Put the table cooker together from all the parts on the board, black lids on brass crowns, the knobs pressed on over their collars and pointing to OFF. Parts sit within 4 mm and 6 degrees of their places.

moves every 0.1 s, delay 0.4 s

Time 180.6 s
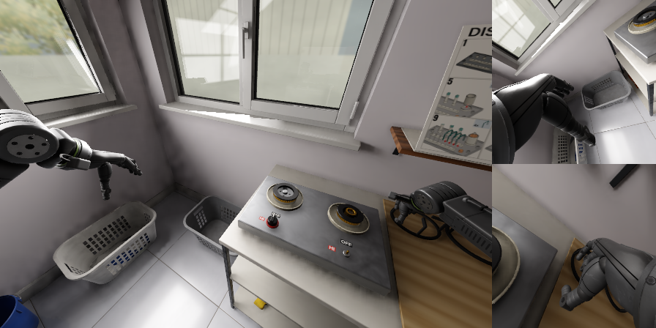C534 R633619346500600500559500581035t513507593i513572594m505536562r492534555l482533550e618574251 L417571335500600500475500403081t513510603i518411604m503410605r489410602l476412586e371559258

B512514417
B511514420
B511513424
B510512430
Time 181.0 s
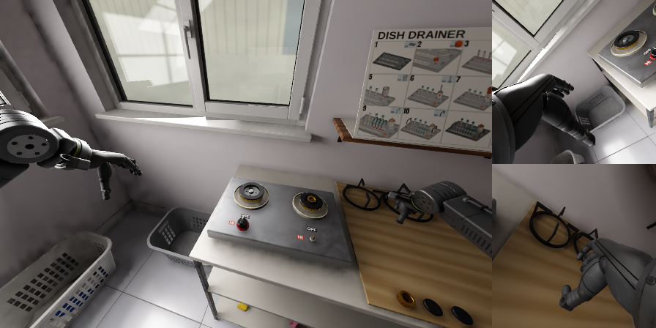C534 R633619346500600500559500581035t513507593i513572594m505536562r492534555l482533550e619574250 L417571335500600500475500403081t513510603i518411604m503410605r489410602l476412586e372559257

B509511435
B508510440
B507509446
B506508454
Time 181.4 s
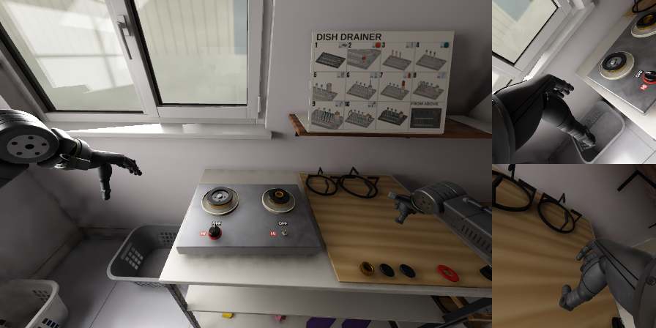C534 R633619346500600500559500581035t513507593i513572594m505536562r492534555l482533550e619574250 L417571335500600500475500403081t513510603i518411604m503410605r489410602l476412586e372559257

B505507462
B504506470
B503504477
B502502486
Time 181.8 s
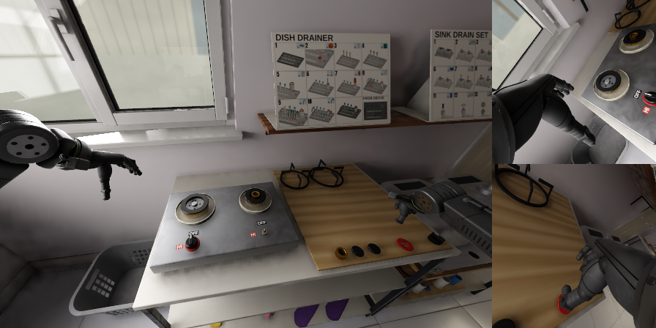C534 R633619345499600500559500581035t513507593i513572594m505536562r492534555l482533550e618574250 L417571335500600500475500403081t513510603i518411604m503410605r489410602l476412586e371559257

B501501494
hold
hold
R500510499
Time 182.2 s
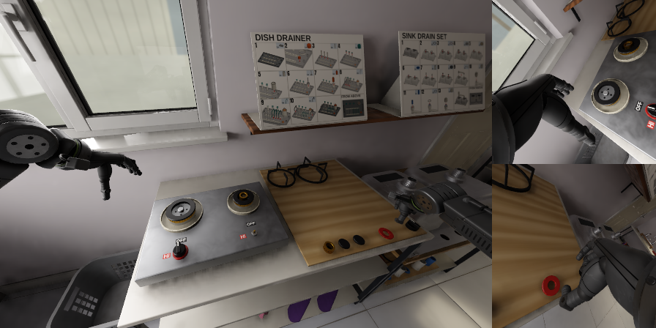C534 R633619345500600500559500581035t513507593i513572594m505536562r492534555l482533550e618574251 L417571335500600500475500403081t513510603i518411604m503410605r489410602l476412586e371559256

R501524499
R502540498500501500500
R502549498
R501549498
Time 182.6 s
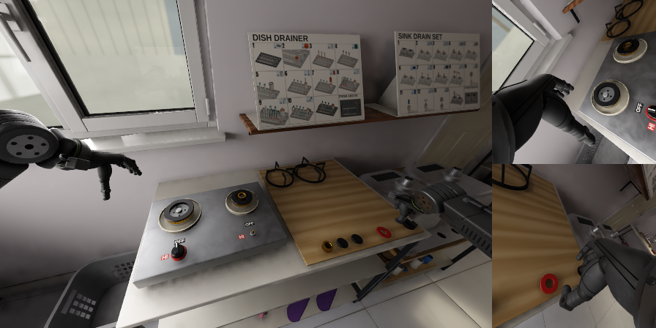C534 R633619346500600500559500581035t513507593i513572594m505536562r492534555l482533550e618574250 L417571335500600500475500403081t513510603i518411604m503410605r489410602l476412586e371559257

R500543498
R501533498
R500525499
R500517499
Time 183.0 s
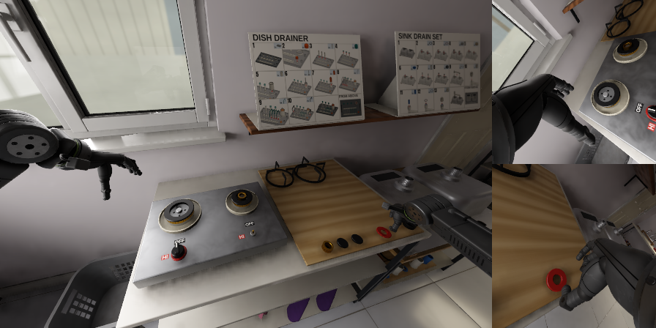C534 R633633345499600500560500580035t513507593i513572594m505536562r492534555l482533550e617578251 L417571335500600500475500403081t513510603i518411604m503410605r489410602l476412586e371559257

R500513499
R500507499
Rt500503498i500497497
Rt501506498i501494498
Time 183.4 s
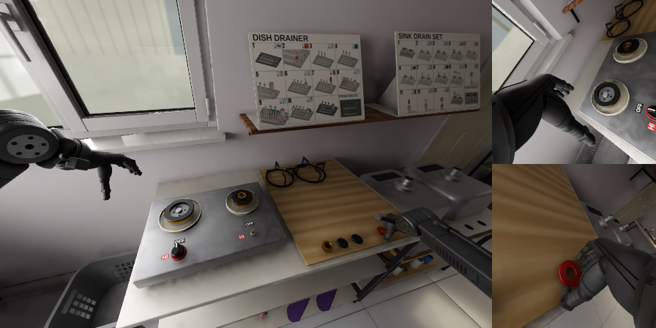C534 R633645345499600500560500580035t513507593i513572594m505536562r492534555l482533550e614584253 L417571335500600500475500403081t513510603i518411604m503410605r489410602l476412586e371559257

hold
Ri500495500
Rt501504500i500495500
Rt500503500i500498500
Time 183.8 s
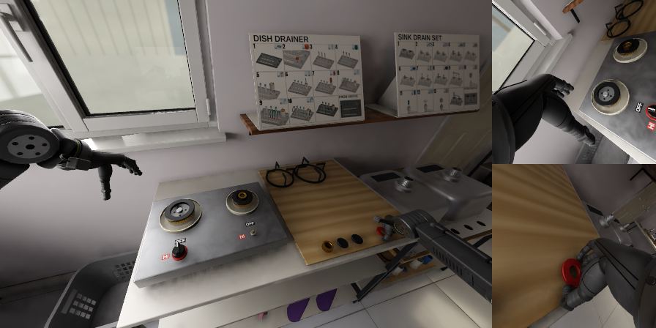C533 R634646346500600501560500580033t512508592i512571592m505536562r492534555l482533550e614585254 L417571336500600500475500403081t513510603i518411604m503410605r489410602l476412586e372559258

Rt501506499i501496499m500500498r500500498l500500499
Rt501507499i501495499m500500497l500500498
Rr500500497l501500498
Rt500505500m500500497l501500498
Rr500500498l500500498
R501503499
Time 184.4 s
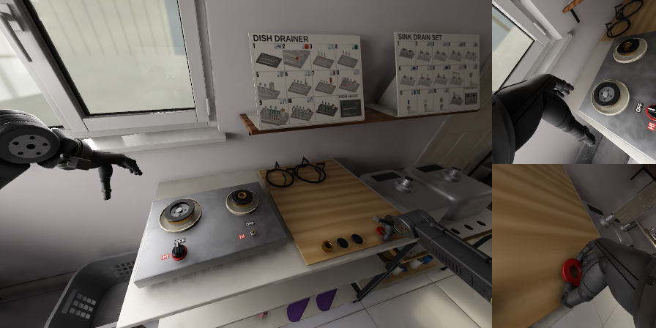C534 R634646346500600500560500580027t513512590i513567591m505536560r492534554l482533549e614585254 L417571336500600500475500403081t513510603i518411604m503410605r489410602l476412586e372559258

Rm500500498r500500498l500500498
hold
R501502499
R501497499
R500492499m500501499r499501499l500501500
R498487499
R493484498500499500500
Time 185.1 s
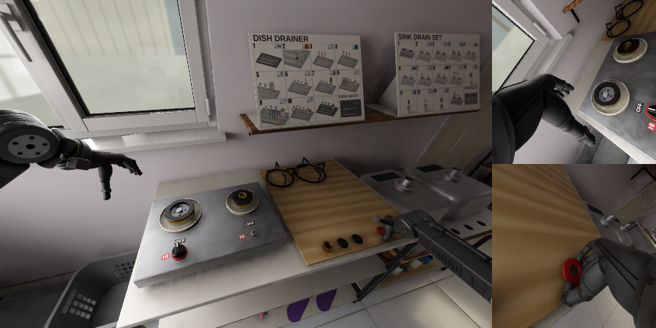C534 R634646346500600500560500580026t513513590i513567591m505536556r492534550l482533545e614585253 L417571336500600500475500403081t513510603i518411604m503410605r489410602l476412586e372559258

R480485497500494500500t501505499i500495499m500500499r500501499l500501499e506492495
R467487496500490500500
R452489495500485500500
R441489495500481500500m500500498r500501498l500501499
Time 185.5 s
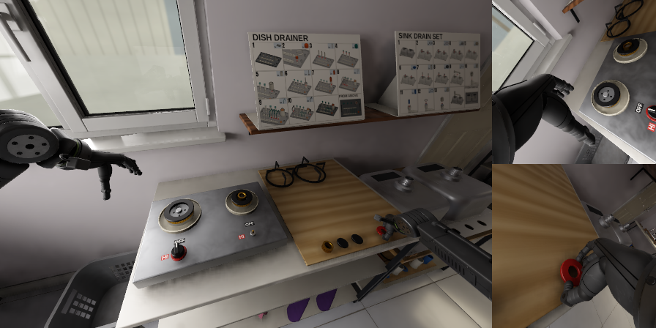C534 R633644345500600500560500580026t513513591i513566591m505537555r491534550l482534545e614584252 L417571335500600500475500403081t513510603i518411604m503410605r489410602l476412586e371559257

R435489494500479500500
R432489494500478500500
R431489494500478501500e498500504
R431489494499478501500e497499507
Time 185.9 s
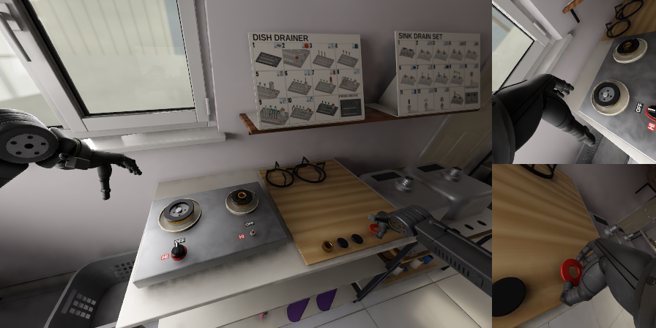C534 R618639344500600500547499588026t513513591i513566591m505537554r492535548l482535544e617581249 L417571335500600500475500403081t513510603i518411604m503410605r489410602l476412586e371559258

R431489494499478501500e495499511
R431489494500478501500
R431489493500478501500
R431489493500478501500
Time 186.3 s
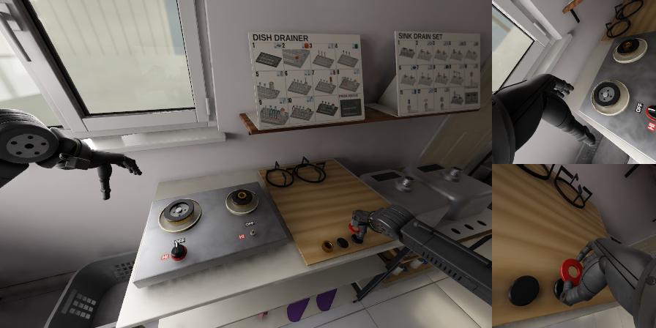C534 R595636343500600500523500597026t514513591i513566591m505537553r492536547l482535543e616582249 L417571335500600500475500403081t513510603i518411604m503410605r489410602l476412586e372559258

R432489494500478500500
R432488494500478500500
R432488494500478500500e482501527
R432488493500478501500e479499529
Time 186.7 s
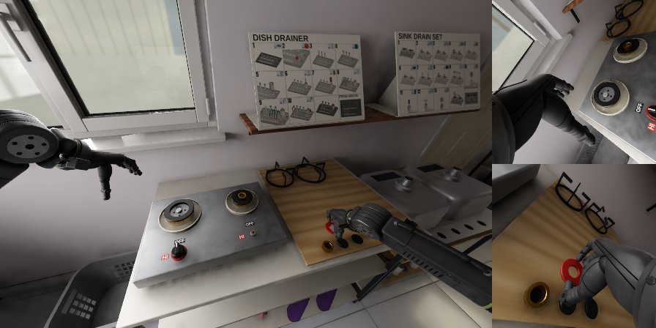C534 R571632341500600500497500600026t514513591i513566591m505537553r492536547l482535543e614583254 L417571335500600500475500403081t513510603i518411604m503410605r489410602l476412586e372559257

R433489493500478501500
R433489493500478501500t499505498l500500499
R433489494500478501500
R433489494500478500500
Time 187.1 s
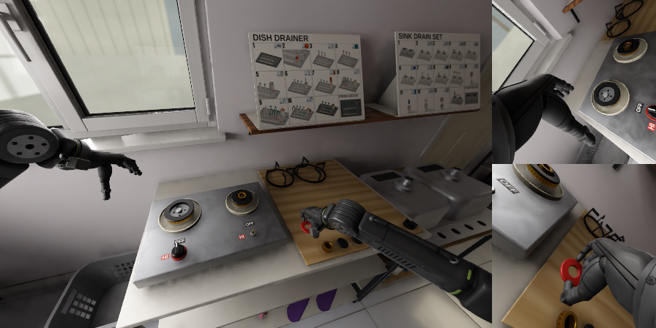C534 R551629340500600500474500597026t514513591i513566591m505537553r492536547l482535543e609584261 L417571335500600500475500403081t513510603i518411604m503410605r489410602l476412586e372559257

R435489494500479500500
R439490494500480500500
R453497495500484501500
R468506496500488501500e479501513
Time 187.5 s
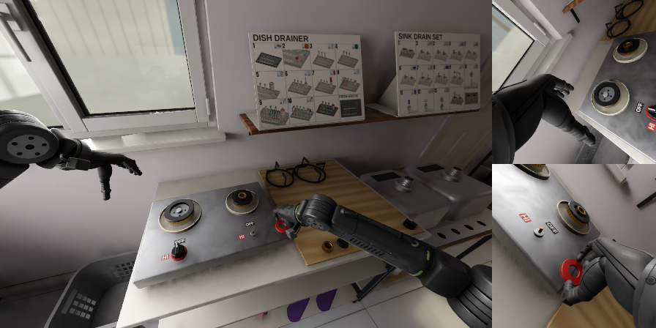C534 R527625338500600500450500587025t513514590i513567591m505537553r492536547l481535543e601584271 L417571335500600500475500403081t513510603i518411604m503410605r489410602l476412586e372559257

R484508497500493501500
hold
hold
hold
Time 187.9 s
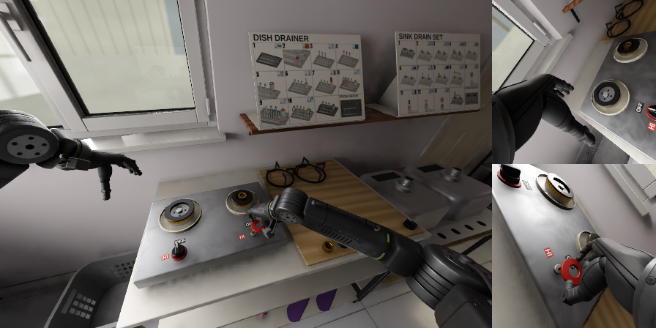C534 R507623337500600500431501572025t513514590i513567591m505537553r492536547l481535542e588584282 L417571335500600500475500403081t513510603i518411604m503410605r489410602l476412586e372559257

hold
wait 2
R502499499
hold
hold
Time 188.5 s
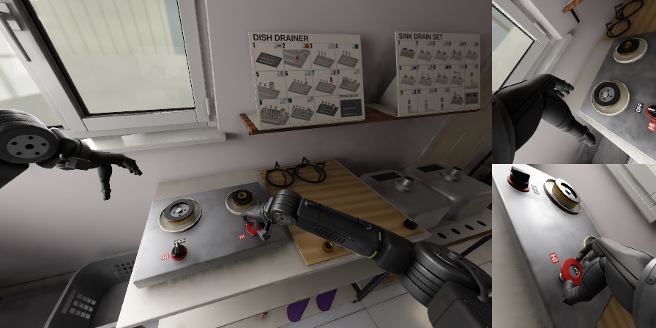C534 R505625337500600500429500570025t513514590i513567591m505537553r492536547l481535542e586584282 L417571335500600500475500403081t513510603i518411604m503410605r489410602l476412586e372559257

hold
R501505499498500503500
R502511499497500506500
R503515498496500506500
R502516498
R501514498499500502500
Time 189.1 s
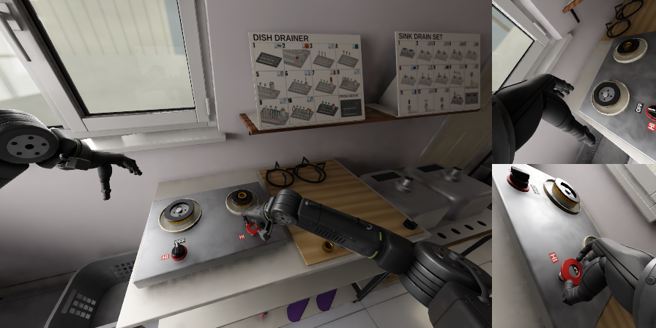C534 R505625337500600500429500570025t513514590i513567591m505537553r492536547l481535542e587584282 L417571335500600500475500403081t513510603i518411604m503410605r489410602l476412586e372559257

R500512499t499503500i501495499
R500507499t500501500i501498500
Rt500499500i500501500
Ri499502500
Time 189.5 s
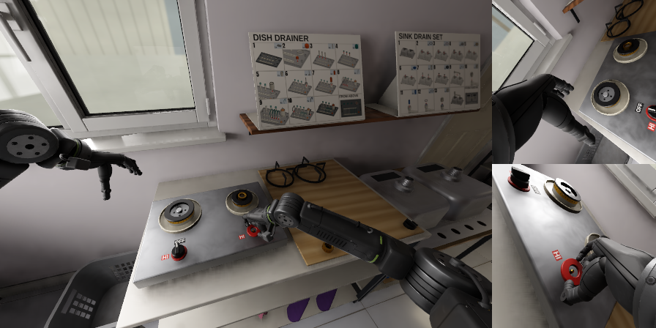C534 R506630336494600496429499570025t513514590i513567591m505537553r492536547l481535542e587588280 L417571335500600500475500403081t513510603i518411604m503410605r489410602l476412586e372559257

Rt499498500i499503500
Rt500494504i500505504m500499504r500500502l500499503
Rt500494504m500499506r500499503l500499502
Ri500502502m500499507r500498506l501498505
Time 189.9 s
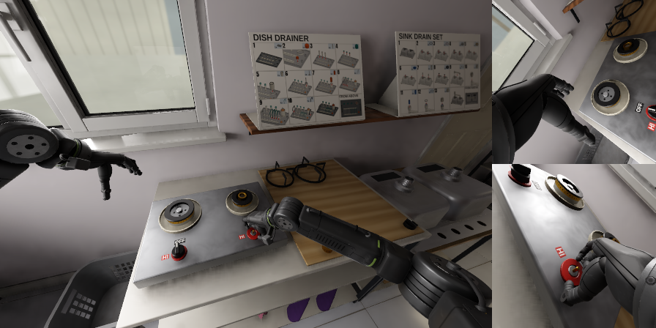C534 R505632336493600496429498570026t513514590i513567591m505537553r492536547l481535542e587589280 L417571335500600500475500403081t513510603i518411604m503410605r489410602l476412586e372559257

Rt501497501m500500505l501499502
Rt500497500r500499504
R501499499t500497500l500500501
Rt500497500
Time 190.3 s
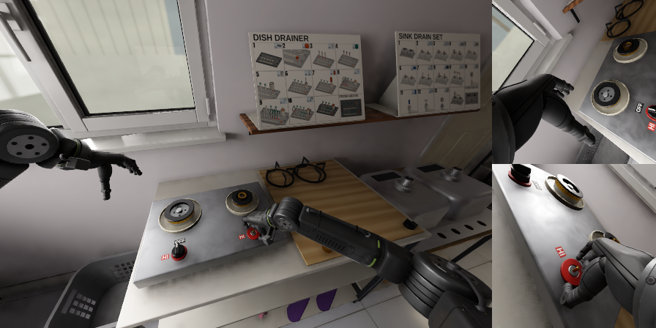C534 R505632336493600496429498570033t512509594i513573595m505536557r492535549l481534545e587589280 L417571335500600500475500403081t513510603i518411604m503410605r489410602l476412586e372559257

R501498499
R501497498l500500501
Rt500501500
R500497499m500500501r500500501l500500501
Rl500500501
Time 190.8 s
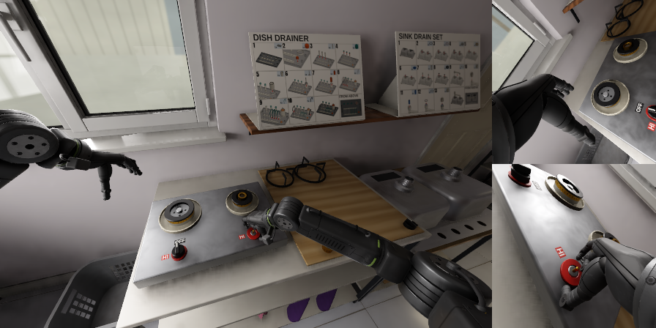C534 R505632336493600496429498570036t513506594i513572595m505536561r492534554l482533548e587589280 L417571335500600500475500403081t513510603i518411604m503410605r489410602l476412586e372559257

hold
R501499499m500500501l501500501
hold
R501498498
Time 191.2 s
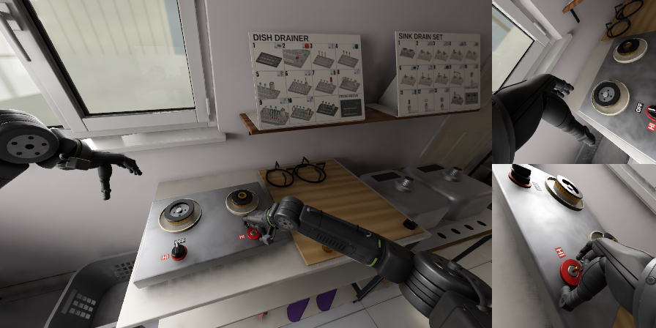C534 R505631336493600496429498570035t513506594i513572595m505536561r492534555l482533549e587588280 L417571335500600500475500403081t513510603i518411604m503410605r489410602l476412586e372559257

R501494499
R501489499
R501485499
R501486499
R500490499
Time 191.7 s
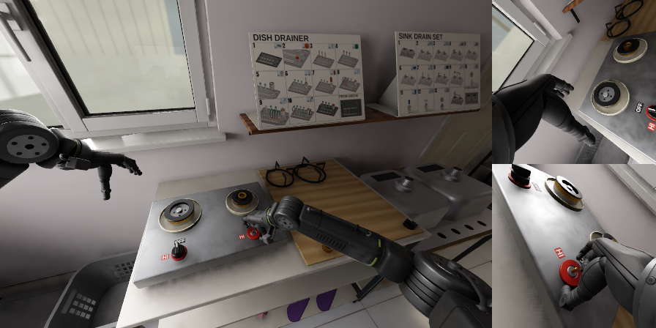C534 R505631336493600496429498570035t513506594i513572595m505536562r492534555l482533550e587588280 L417571335500600500475500403081t513510603i518411604m503410605r489410602l476412586e372559257

hold
hold
hold
hold
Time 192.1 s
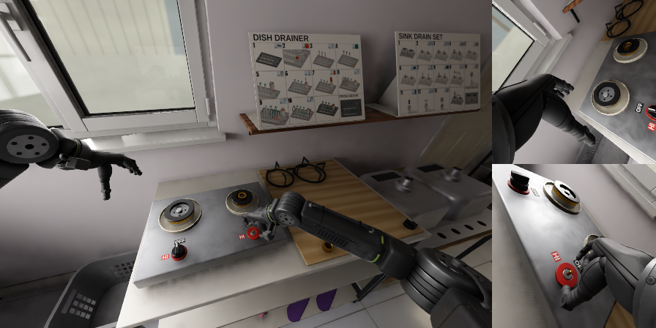C534 R506627336493600496429498570035t513506594i513572595m505536562r492534555l482533550e588586280 L417571335500600500475500403081t513510603i518411604m503410605r489410602l476412586e372559257

Rt500498502i500503503m500500503
Rt500494507i502508508m499505519
Rt501488509i505513509m499519535
Rt502486507i505510506m500546537
Rt500490503i505507502m501548523
Rt499495500m501534507
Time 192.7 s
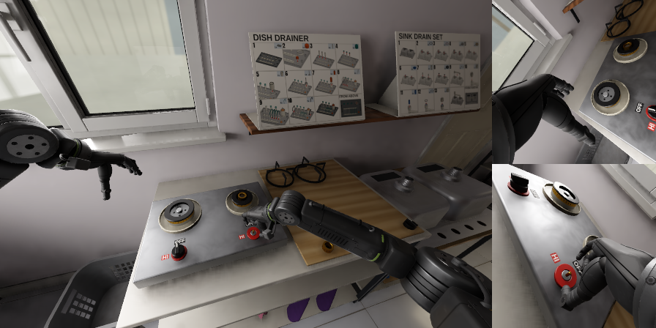C534 R505626336493600496429498570037t513505595i513575597m505536565r492534555l482533550e588586281 L417571335500600500475500403081t513510603i518411604m503410605r489410602l476412586e372559257

Rm501515500
hold
hold
R506491499t500509501i501492501m500494500
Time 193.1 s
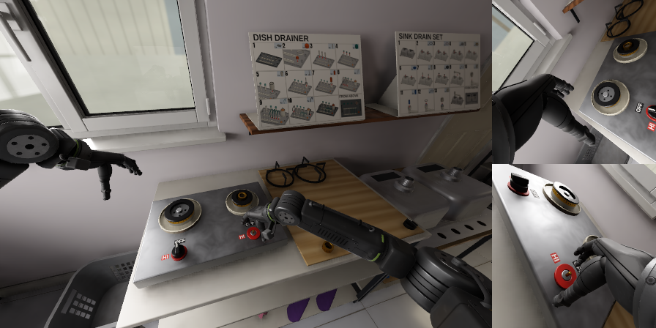C534 R505626336493600496429498570078t514491604i518588604m505575605r492534555l482533550e588586281 L417571335500600500475500403081t513510603i518411604m503410605r489410602l476412586e372559257

R513484499t500515501i500486501m500488500
R531487499t500515501i500487501m500488500
R548496500501500499500t500511500i500489500m500488500
R561505500t500505500i500496500m500494500
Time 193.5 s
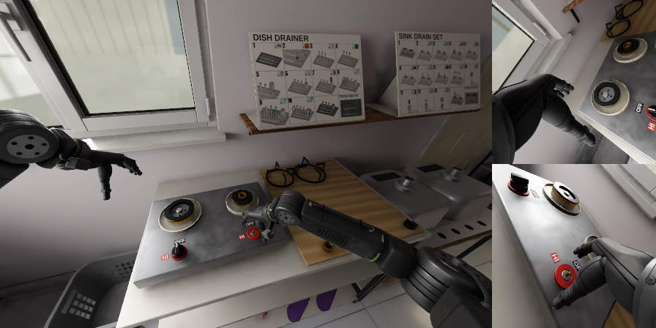C534 R505626336493600496429498570080t513490603i519589604m506590605r492534555l482533550e588586281 L417571335500600500475500403081t513510603i518411604m503410605r489410602l476412586e372559257

R566507500t500504500i500497500m500495500e536493472
R567507500501500499500t500503500i500500499m500499500
R567507500t500509500i500497500m500497500r500500499
R567507501501500498500t500501500i501500500m500499500r500501500
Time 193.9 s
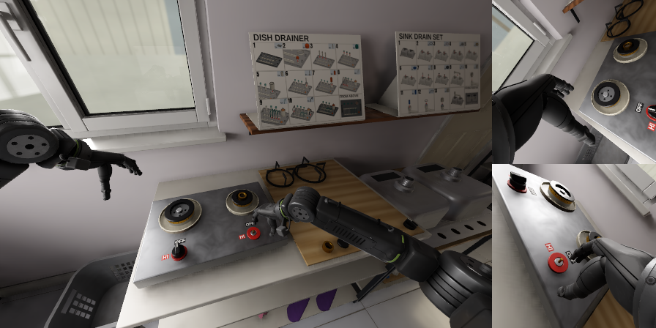C534 R519623337494600497429498570052t513507605i520571606m505574605r492534555l482533550e597584275 L417571335500600500475500403081t513510603i518411604m503410605r489410602l476412586e372559257

R567508501t500498500i500499500m500498500r500500501
R567508500501500499500r500500501
R567508500501500499500
R567508500
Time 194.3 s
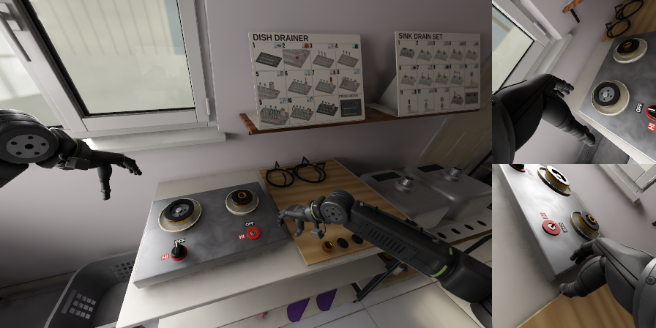C534 R539625337495600498429498570045t513513605i520570605m505571605r492534555l482533550e606582267 L417571335500600500475500403081t513510603i518411604m503410605r489410602l476412586e372559257

R567508501501500498500
R567508501e509495485
R567508500501500498500e507496488
R565507500e505496491
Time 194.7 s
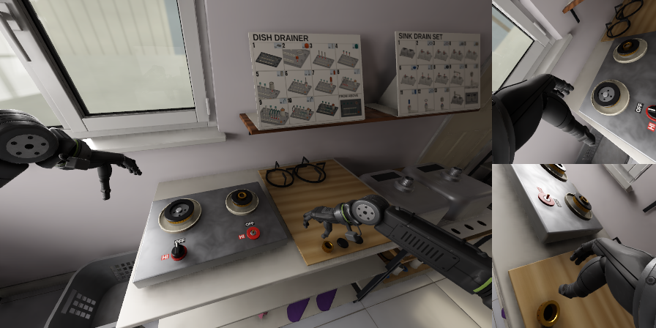C534 R565629337496600499429498570048t513509605i520569605m505570606r492534556l482533550e614580255 L417571335500600500475500403081t513510603i518411604m503410605r489410602l476412586e372559257

R561507500502500499500
R549506500
R537506500
R521504500
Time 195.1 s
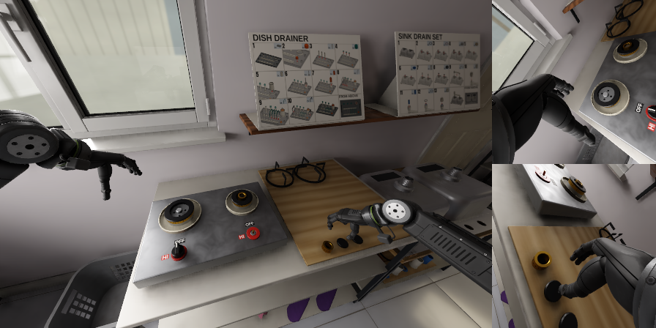C534 R585631337497600499429498570048t513509605i520569605m505570606r492534556l482533550e616580251 L417571335500600500475500403081t513510603i518411604m503410605r489410602l476412586e371559257

R509502499500500499500
R502500499
R500499499500500499500
hold
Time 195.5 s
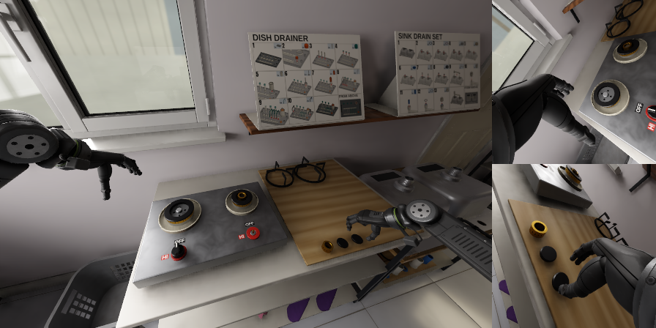C534 R602634338497600501429497570048t513509605i520569605m505570606r492534556l482533550e617580250 L417571335500600500475500403081t513510603i518411604m503410605r489410602l476412586e371559257

R500501499
R499510499
R499520499500500499500
R498524500
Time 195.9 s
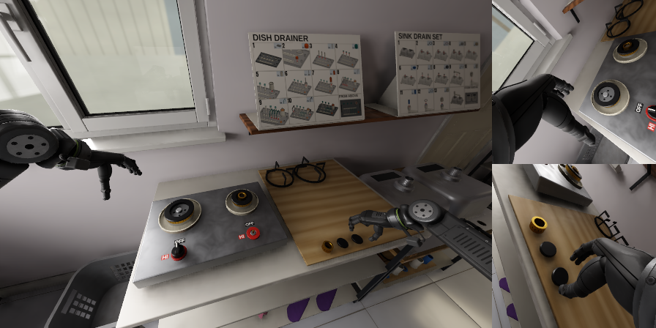C534 R603634338498600501429498570048t513509605i520569605m505570606r492534556l482533550e617580250 L417571335500600500475500403081t513510603i518411604m503410605r489410602l476412586e371559257

R499520500
R500512499
R500505499
hold
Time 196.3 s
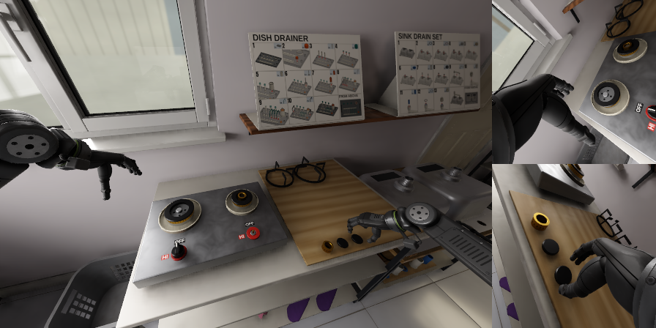C534 R603638338499600501429499570048t513509605i520569605m505570606r492534556l482533550e616581250 L417571335500600500475500403081t513510603i518411604m503410605r489410602l476412586e371559257

Rt500502500i500497500m500497500
Rt500505500i500495500m500495500
Ri500495500m500495500
Rt500504500i500495500m500494500
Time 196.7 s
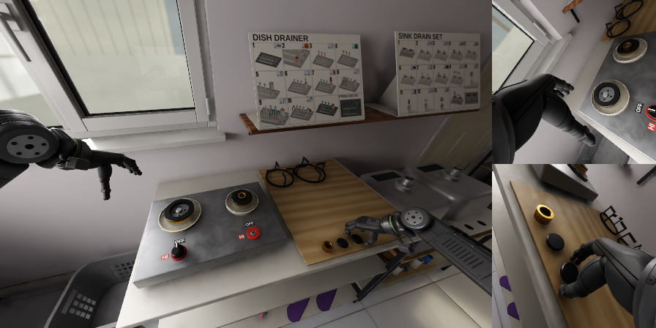C534 R603642338499600501428499570048t513509605i520569605m505570606r492534556l482533550e615583251 L417571335500600500475500403081t513510603i518411604m503410605r489410602l476412586e371559257

Rt500504500i500495500m500494500
Rt500504500i500495500m500494500
Rt500504500i500495500m500494500
Rt500503499i500499500m500498499
Rt500508498i500498499m500497498r500500498l500500499
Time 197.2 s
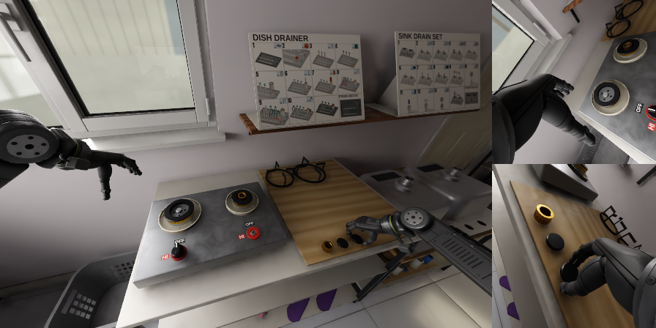C534 R603643338499600501429499570038t513514605i520564605m505564606r492534556l482533550e615583251 L417571335500600500475500403081t513510603i518411604m503410605r489410602l476412586e371559257

Rt500511498i500498499l500500498
Rt500510499m500496499r500500497
Ri499495500m500495499l501500498
Rr500500498l501500498
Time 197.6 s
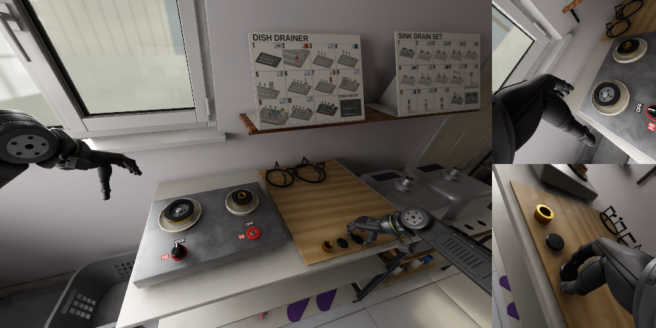C534 R603642338499600501429499570033t513514605i520561605m505560606r492534556l482533550e615583251 L417571335500600500475500403081t513510603i518411604m503410605r489410602l476412586e371559257

Ri499495499r500500498
hold
Rr500500498l500500498
hold
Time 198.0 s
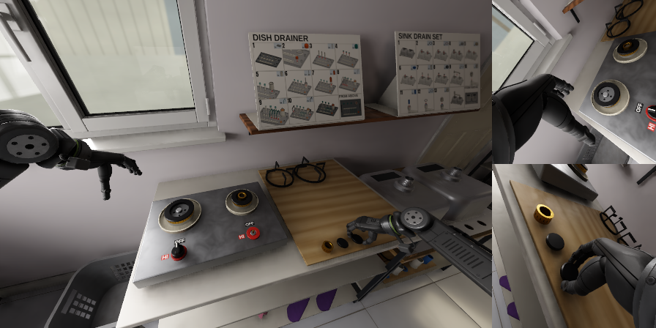C534 R603642338499600501429499570032t513516605i520561605m505561605r492534553l483533547e615583251 L417571335500600500475500403081t513510603i518411604m503410605r489410602l476412586e371559257

Rt501510498r500500498l500500498
R499499499
hold
Rr500501499l500501499
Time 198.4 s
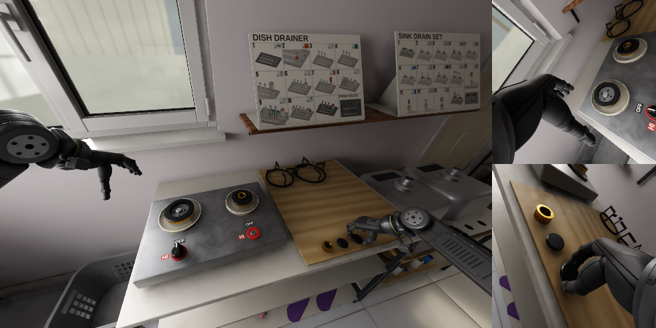C534 R603642338499600501429499570032t513516605i520561605m505560605r492533551l483533546e615583251 L417571335500600500475500403081t513510603i518411604m503410605r489410602l476412586e371559257

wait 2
R496491500t501509499r499501499l500501499
R491483502501501500500
R476479507501503500500
R461481511500504500500
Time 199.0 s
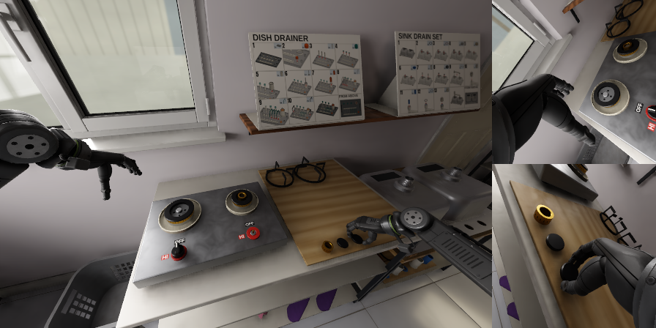C534 R603642338499600501429499570032t513516604i520561605m505560605r492534548l482534543e615583251 L417571335500600500475500403081t513510603i518411604m503410605r489410602l476412586e371559257

R448483515500505500500r500501499e495494515
R442483518500506500500e492493519
R441483519500506501500
R440483519500506501500
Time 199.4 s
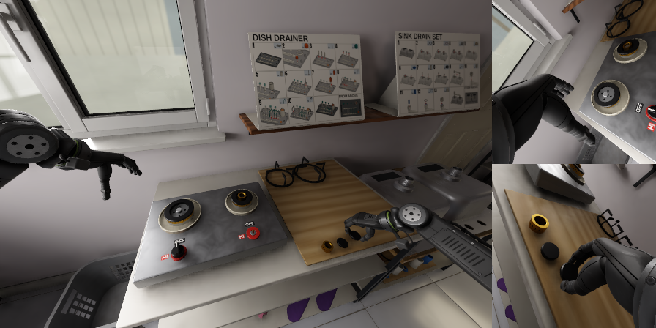C534 R596637340500600501430499572032t513516605i520561605m505560605r491535548l482535543e615582252 L417571335500600500475500403081t513510603i518411604m503410605r489410602l476412586e371559258

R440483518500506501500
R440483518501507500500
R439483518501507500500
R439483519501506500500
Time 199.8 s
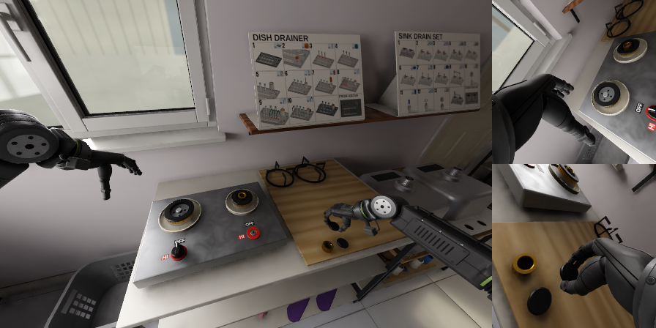C534 R579632346500600501435499576032t513516605i520561605m505560605r492536547l482535542e613580257 L417571335500600500475500403081t513510603i518411604m503410605r489410602l476412586e372559257

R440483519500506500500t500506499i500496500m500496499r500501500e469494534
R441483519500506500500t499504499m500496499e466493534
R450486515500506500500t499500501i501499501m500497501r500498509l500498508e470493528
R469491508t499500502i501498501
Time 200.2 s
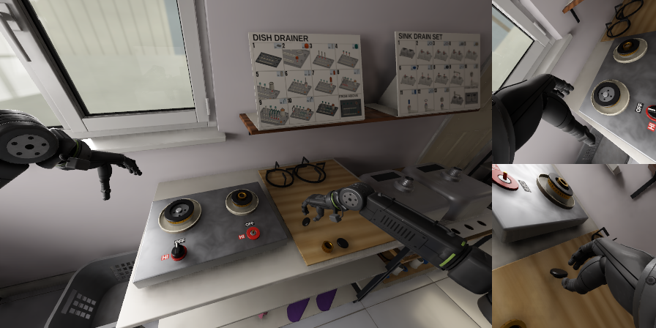C534 R555626354500600501442499581020t514524604i519557604m505556604r492536547l482535542e604579269 L417571335500600500475500403081t513510603i518411604m503410605r489410602l476412586e372559257

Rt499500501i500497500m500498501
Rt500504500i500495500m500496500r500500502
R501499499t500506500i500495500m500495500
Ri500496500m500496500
